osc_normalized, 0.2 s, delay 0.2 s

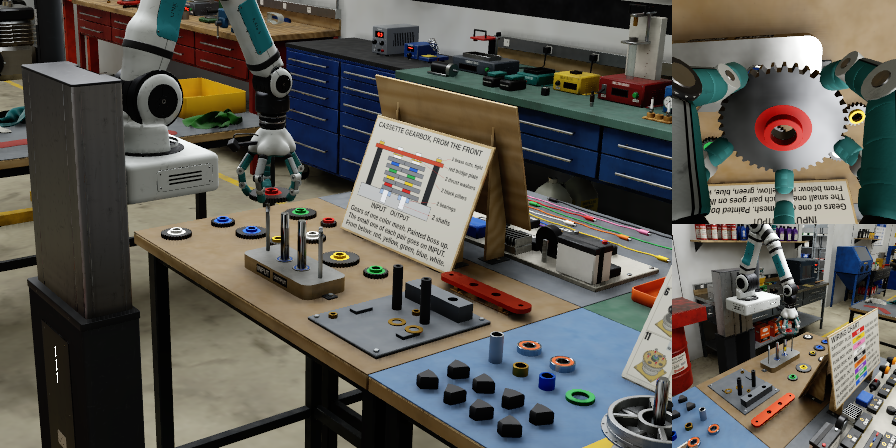R 386 46 182, -1 0 -100, 84 54 0, 91, tips 0 -55 146, 52 -17 146, 31 43 146, -30 42 146, -51 -16 146. Base. Camera -803 -1834 817, 56 77 -31, 81 -59 2

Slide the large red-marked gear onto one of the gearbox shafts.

[0.009, -0.236, -0.017, 0.000, 0.000, 0.000, 0.03, 0.000, 0.000, 0.000, 0.000, 0.000, 0.000, 0.000, 0.000, 0.000, 0.000, 0.000, 0.000, 0.000, 0.000, 0.000, 0.000, 0.000, 0.000]
